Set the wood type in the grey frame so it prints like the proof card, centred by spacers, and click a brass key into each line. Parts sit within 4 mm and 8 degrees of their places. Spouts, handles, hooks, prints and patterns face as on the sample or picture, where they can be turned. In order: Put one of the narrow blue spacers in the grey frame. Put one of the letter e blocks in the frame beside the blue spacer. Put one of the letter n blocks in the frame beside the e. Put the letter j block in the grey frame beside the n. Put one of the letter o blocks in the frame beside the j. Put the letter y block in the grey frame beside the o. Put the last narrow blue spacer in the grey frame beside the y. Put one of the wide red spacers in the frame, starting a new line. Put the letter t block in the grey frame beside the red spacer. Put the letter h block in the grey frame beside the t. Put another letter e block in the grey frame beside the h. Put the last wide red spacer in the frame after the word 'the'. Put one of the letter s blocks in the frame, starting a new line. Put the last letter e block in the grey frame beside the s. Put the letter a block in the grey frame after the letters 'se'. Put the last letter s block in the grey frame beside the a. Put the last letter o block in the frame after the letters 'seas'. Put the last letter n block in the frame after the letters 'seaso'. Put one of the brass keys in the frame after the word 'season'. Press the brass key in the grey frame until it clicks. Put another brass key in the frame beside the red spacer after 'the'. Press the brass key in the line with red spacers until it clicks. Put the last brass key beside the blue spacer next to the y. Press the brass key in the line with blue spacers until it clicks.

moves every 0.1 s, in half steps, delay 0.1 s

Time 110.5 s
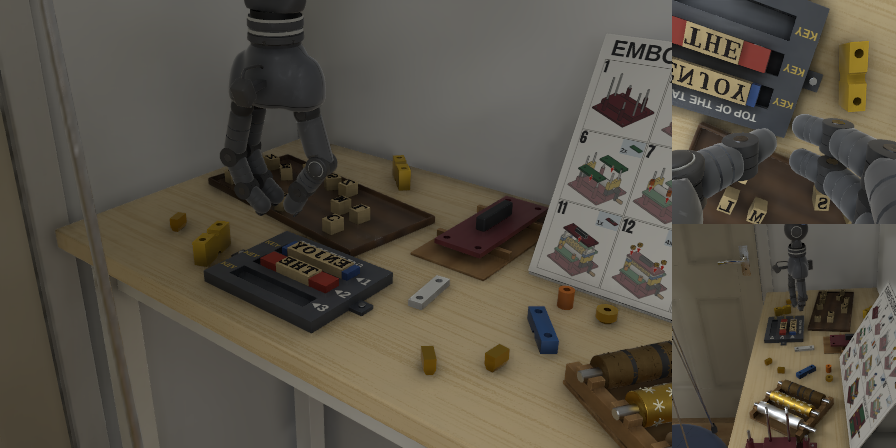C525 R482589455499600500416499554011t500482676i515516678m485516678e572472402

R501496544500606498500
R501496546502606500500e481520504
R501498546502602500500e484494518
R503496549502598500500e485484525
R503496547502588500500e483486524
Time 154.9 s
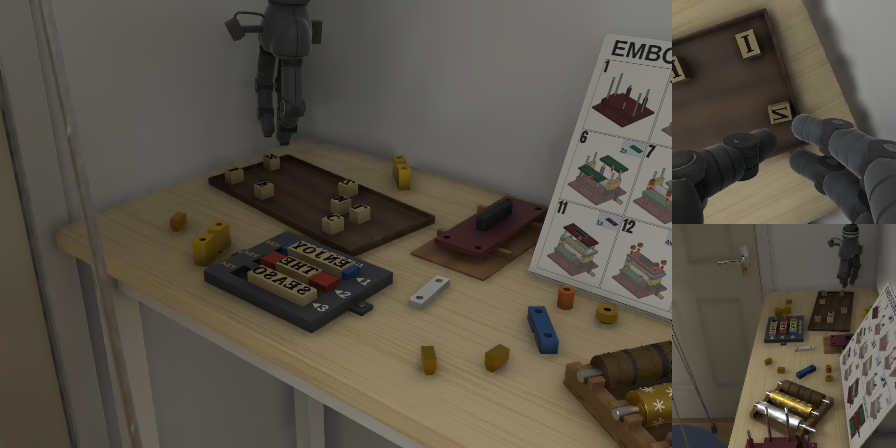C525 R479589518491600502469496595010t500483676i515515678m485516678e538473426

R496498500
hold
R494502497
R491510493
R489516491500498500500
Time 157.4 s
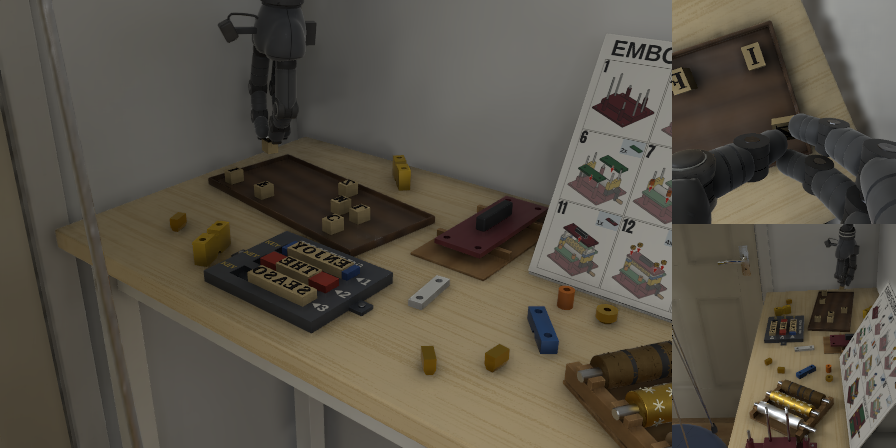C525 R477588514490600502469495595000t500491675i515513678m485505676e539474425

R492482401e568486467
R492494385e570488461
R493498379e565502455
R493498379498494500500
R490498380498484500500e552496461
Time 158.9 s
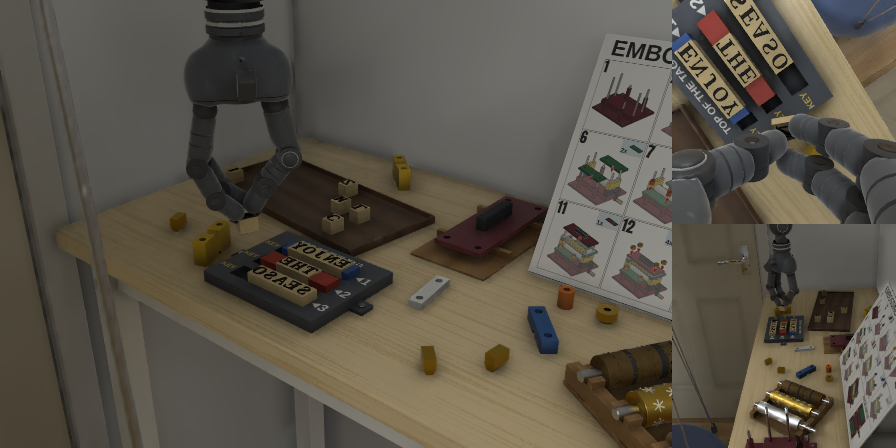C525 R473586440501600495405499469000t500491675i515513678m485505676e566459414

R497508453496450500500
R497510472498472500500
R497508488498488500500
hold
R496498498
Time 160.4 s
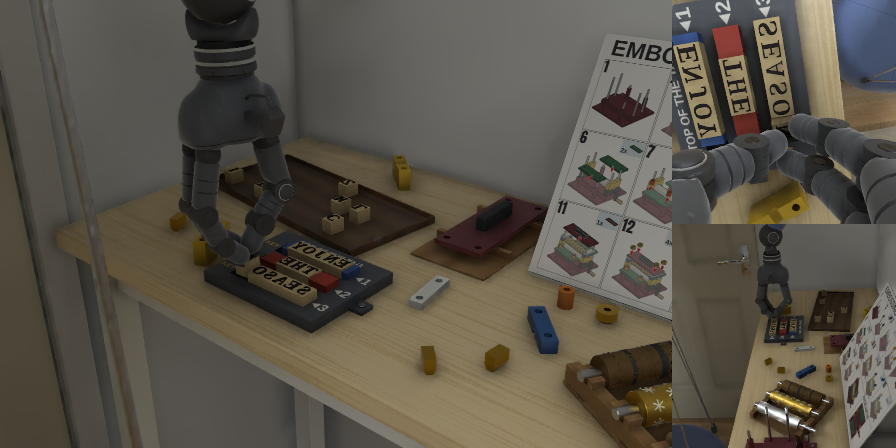C525 R473593433504600493418499443000t500491675i515513678m485505676e564463414

R498502496e502496500
R500504498
R500506498t500504498i500493497m500501500
R500508496t500505498m500501500
Rt500507497i500492498m500499500
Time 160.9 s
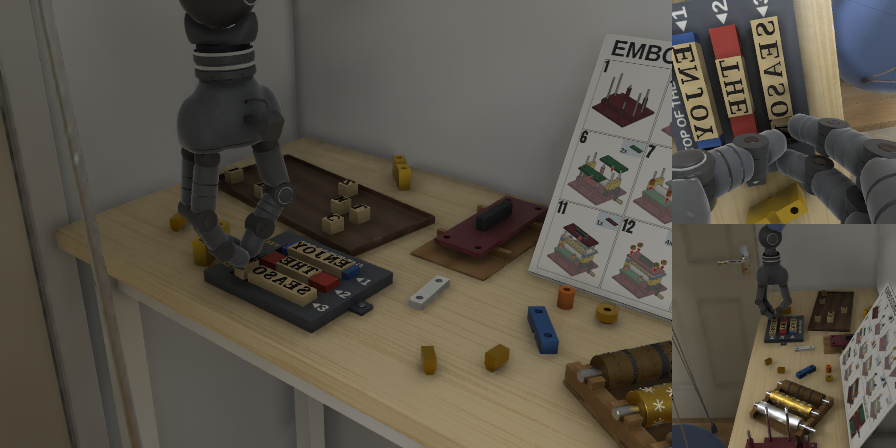C525 R473594433504600493418499443000t500490676i515512677m485506676e564462415

Rt500509496i500492498m500498499
R500504498
hold
R498502498
R498496498
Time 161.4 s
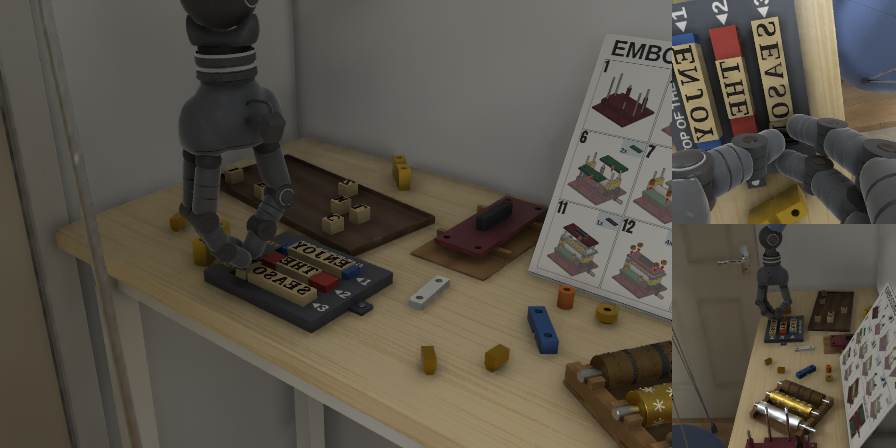C525 R473594433504600493418499443000t500489676i515511677m485504675e564462414

R498488498
R498476502
R495470506
R494474503t500506497i500492497m500499500
R494482501t500502499i500495498m500502501
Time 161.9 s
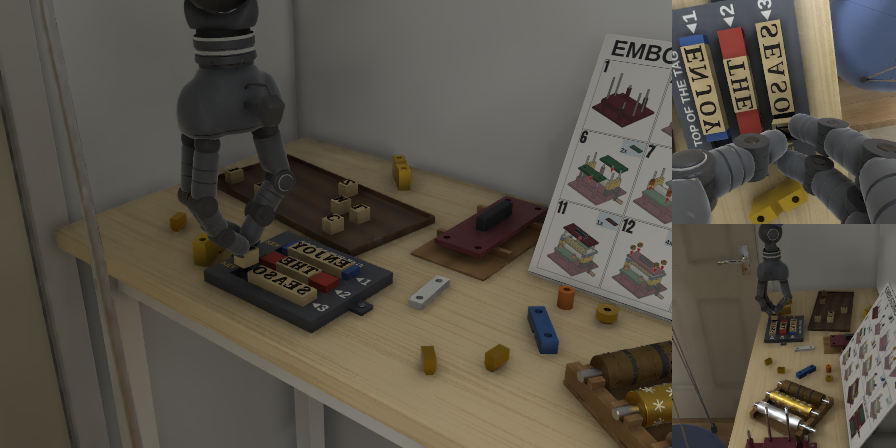C525 R473590433504600493418499443000t500491675i515513679m485505675e564460415

R498490500t500501499i500496498m500503501
hold
hold
hold
R499502494510492497500
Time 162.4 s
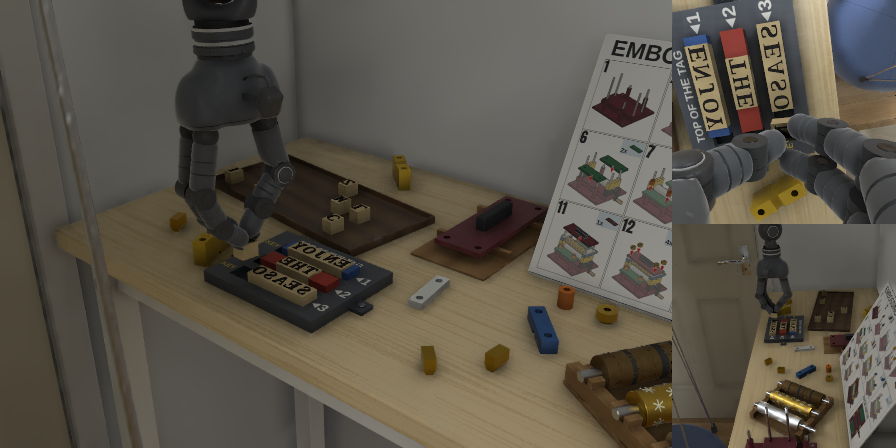C525 R473588433504600493418499443000t500490675i515512678m485507676e564459415

R499506490519488496500
R497508492515490495500t500503499i500496498
R498508496
R498512498
R498514498i500496499
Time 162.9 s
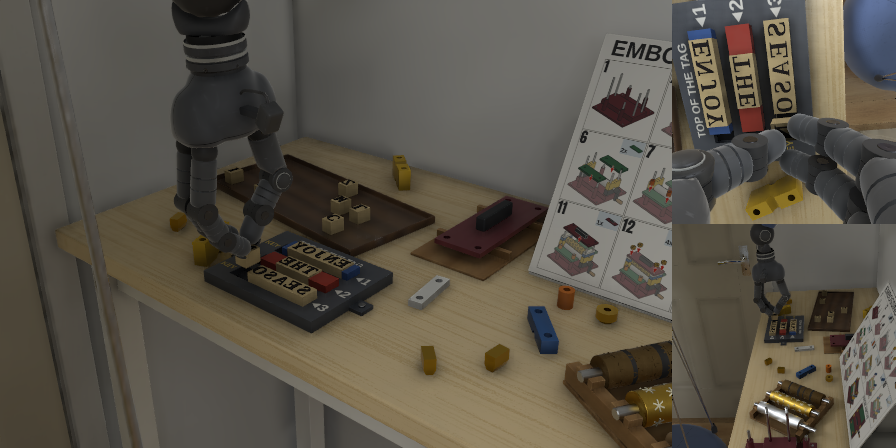C525 R473591433506600502422506438000t500490676i515512678m485508676e564461415

R498510498
R498506498
R496504496
R494502495
R496502498502500500500
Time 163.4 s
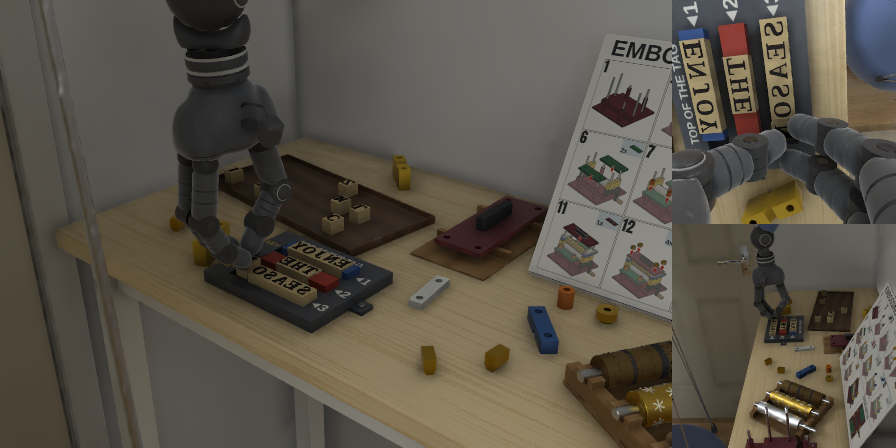C525 R473593432506600502422506438000t500490676i515512678m485508676e564463414

R500504498
R502506496t500502499
R500504498
hold
hold
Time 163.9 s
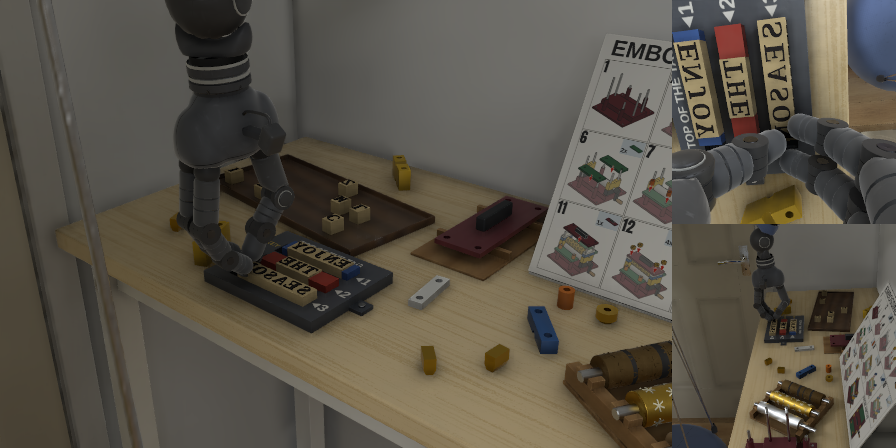C525 R473595432506600503422506438000t500490675i515512678m485508676e564464413

hold
Ri500497498
Rt500498500i500499499m500503501
Rt500495501i500501500m500506502
Rt500494501i500503500m500506501
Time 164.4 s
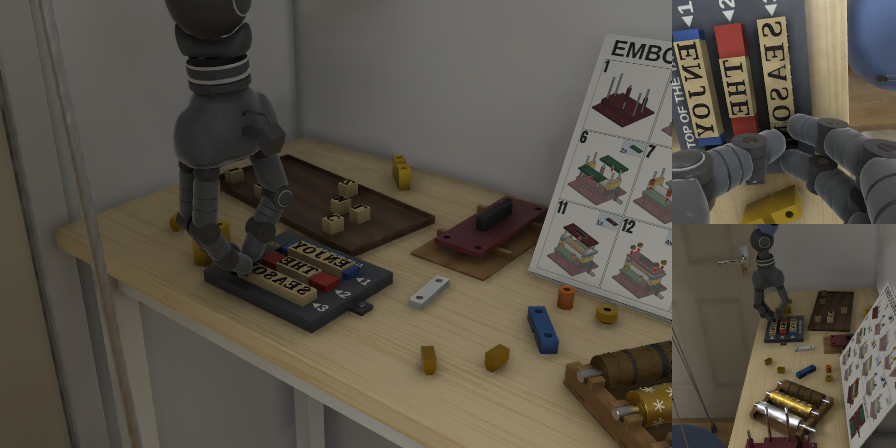C525 R473595432506600503422506438000t500489676i515512678m485509677e564464413

hold
Rm500502500
R498494498t500498500i500502500m500503500
R498488498
R504480496
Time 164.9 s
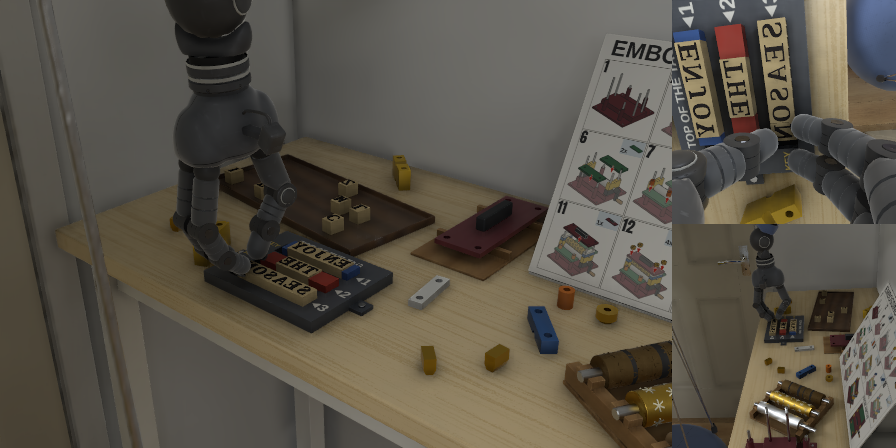C525 R474594432506600503422506438009t500483677i515515678m485515678e564464413

R515472490500502500500e525476491
R537472476498502502500
R560476460498504502500
R580482448498504504500
R592486443500506504500e594474409
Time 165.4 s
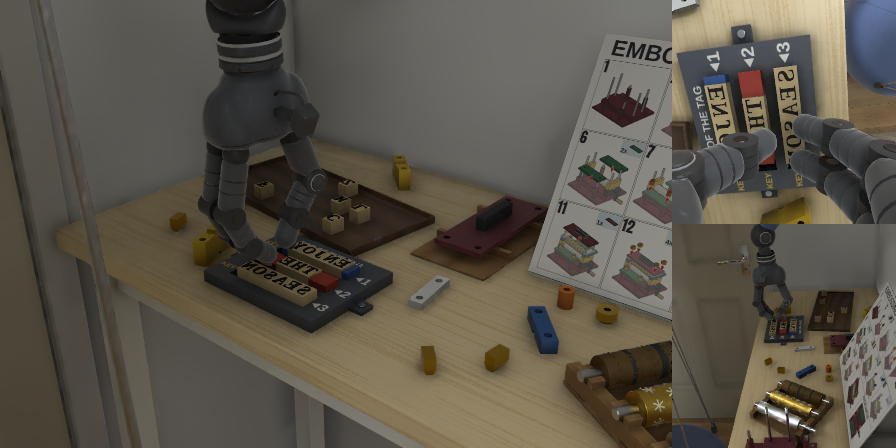C525 R486588424504600502420504440011t500483676i515516678m485516678e578457403

R597488440498506504500
R595486440498508504500
R595486442498508504500
R595488442498506504500e581466380
R593488441498506504500e571466379
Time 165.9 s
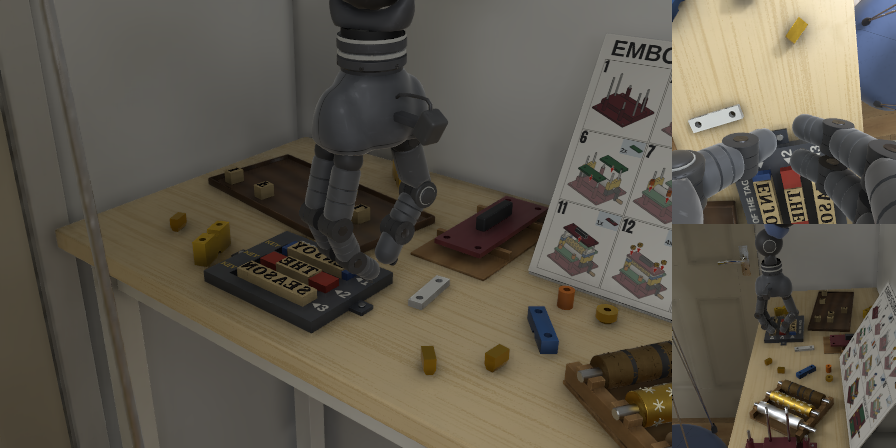C525 R509586410501600500417501445011t500483676i515516678m485516678e597452381

R590488443498506504500e563466378
R580488448498506502500e552470389
R565490459e537474411
R545492473500502500500
R526494485
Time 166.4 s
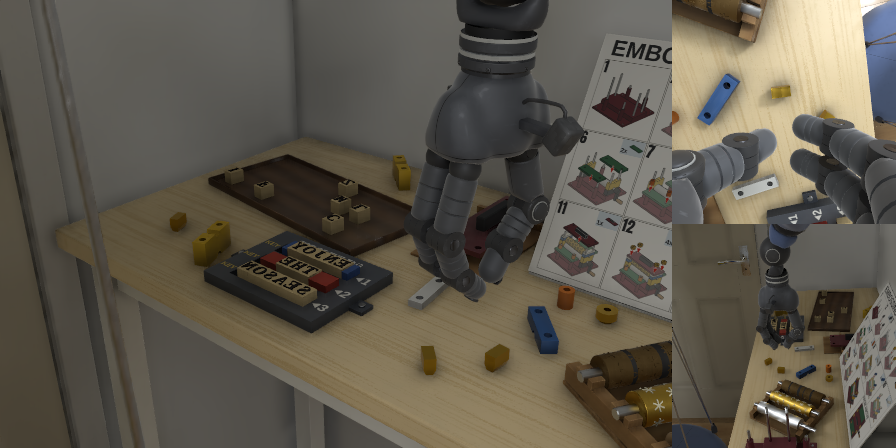C525 R531583396498600499414498448011t500483676i515516678m485516678e613443350

R513496491
hold
hold
hold
R496512496500496500500
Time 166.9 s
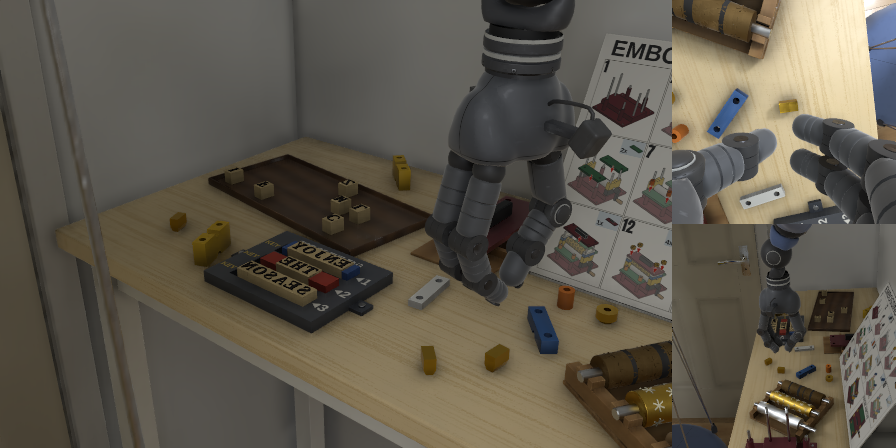C525 R533583395498600499414498449011t500483676i515516678m485516678e614442347

R495526491498492500500
R495534489498492500500
R497534492500492500500
R497534492
R497532494502496500500
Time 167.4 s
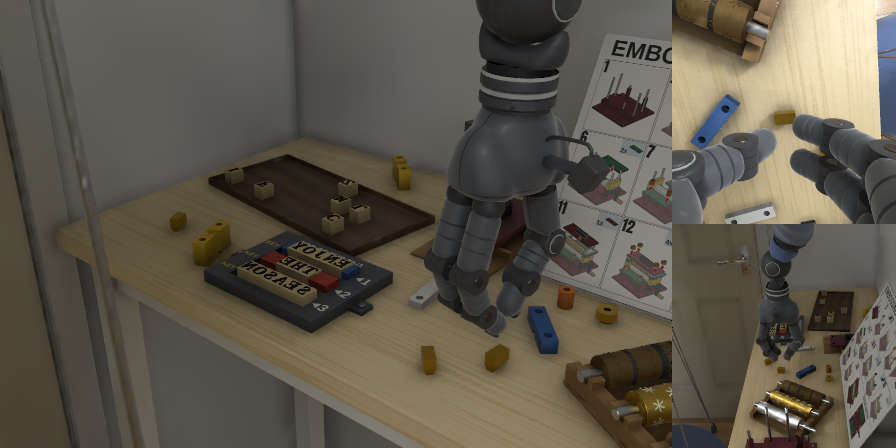C525 R533592393498600498418497443011t500483676i515516678m485516678e613447348

R496524496
R496514500e498504504
R498508500
R498504500
hold
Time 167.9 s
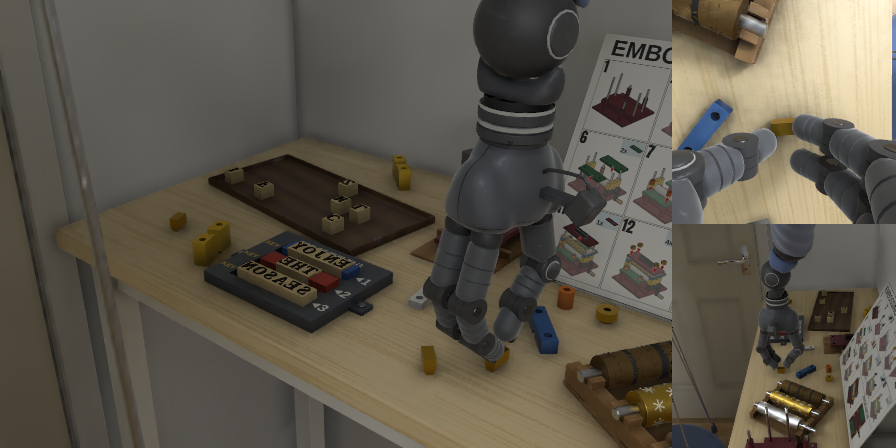C525 R533597393498600498418497442011t500483676i515516678m485516678e612449349

R498498498
R498498498t500504500i500497500m500497500
Rt500505500i500496500m500496500
Rt500505500i500496500
Rt500505500i500496500m500496500
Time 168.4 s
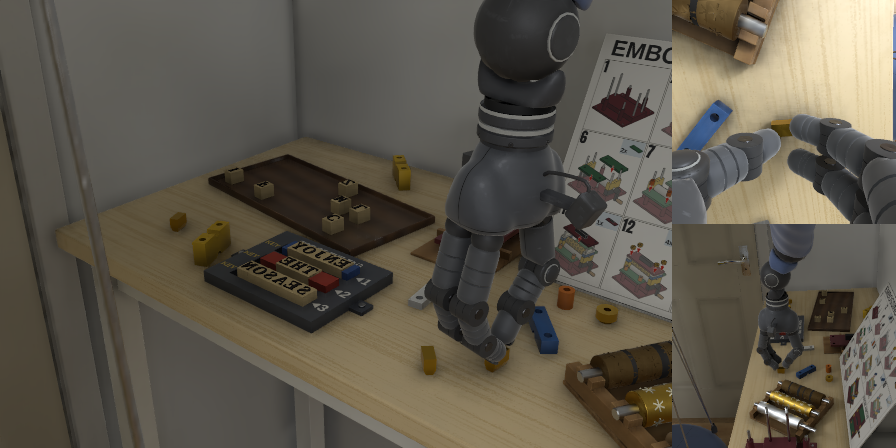C525 R533597393498600498418497442005t500486677i515513678m485513678e612449349

Rt500505500i500496500m500496500
Ri500501500m500496500
Ri500501500m500496500
Rt500503498i500496498m500499499
Rt500506496i500492497m500497498
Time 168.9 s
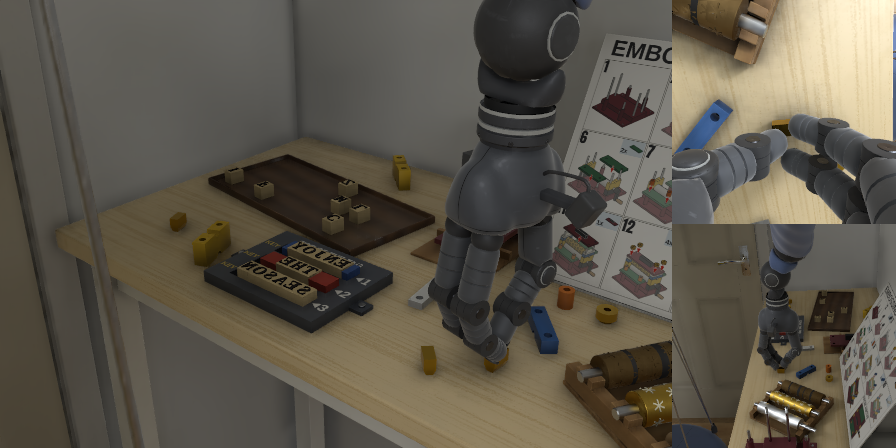C525 R533597393498600498418497442000t500491677i515513678m485508678e612449349

Rt500510495i500489496m500495497
hold
hold
R498494500t500509496i500489496
R498488500
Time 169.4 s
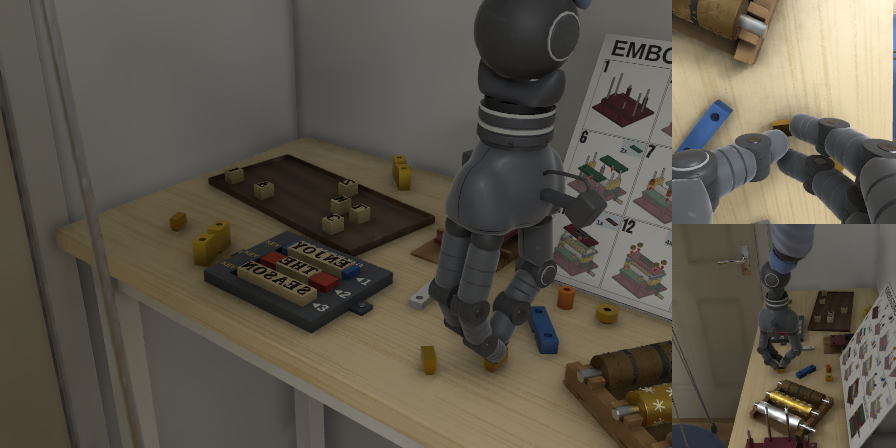C525 R533596393498600498418497442000t500492676i515514679m485506676e612449349

R498470500
R494454501
R477450512
R455458525
R429472545e471506581
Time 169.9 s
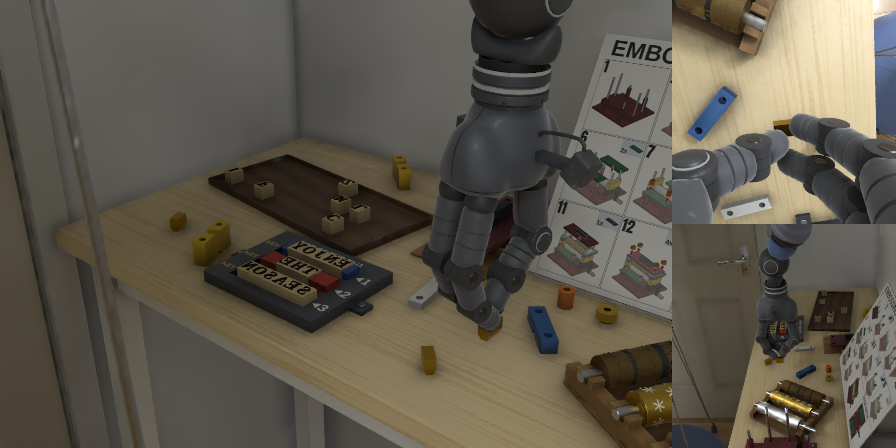C525 R530588395498600499418498442000t500492676i515514679m485506676e613446349

R411486559498498498500e456516610
R401496566e443524621
R399498564500498498500e440524612
R399498562e434522608
R401496562502498500500e431520599
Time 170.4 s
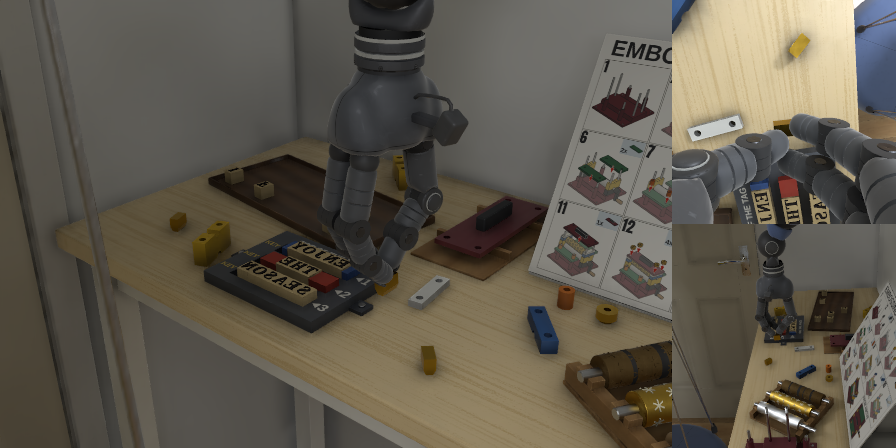C525 R504586413499600498419498441000t500492676i515514679m485506676e596451383

R401496564e426520595
R401498564500498500500e422520590
R403498560500498498500e421516586
R409498559502498498500
R425502548
